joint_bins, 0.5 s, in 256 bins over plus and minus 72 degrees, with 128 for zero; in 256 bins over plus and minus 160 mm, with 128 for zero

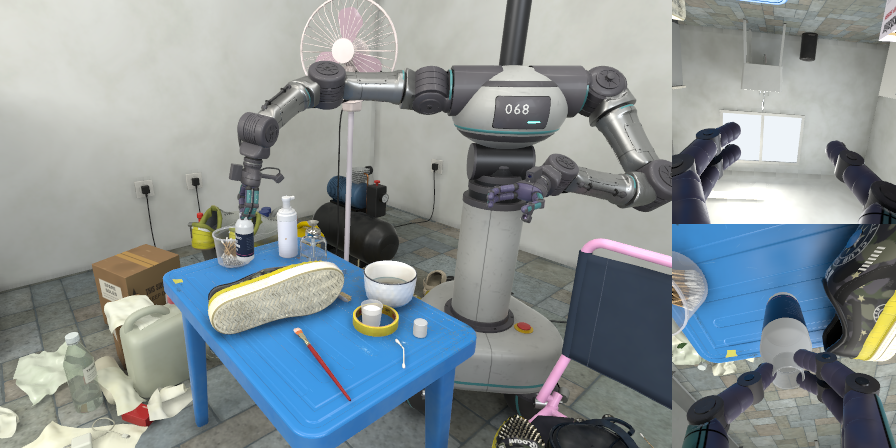R joints 134 81 17 64 -79 -56 -58, 268 -563 626, 13 -20 -97, 79 61 -2, 11, tips 0 -10 95, 8 11 96, -8 12 96. L joints 39 24 108 117 -17 42 151, 350 -70 690, 72 -67 -14, 68 73 0, 50, tips 0 31 96, 8 -31 97, -8 -31 97. Torso joints 76. Camera 1055 -283 904, -93 -11 -35, -12 99 0

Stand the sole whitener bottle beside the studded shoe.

61 109 148 95 181 151 105 0 128 128 128 128 128 128 128 128 128 128 128 128 128 128 128 128 154 128 128 128 128 128 128 128 128 128 128
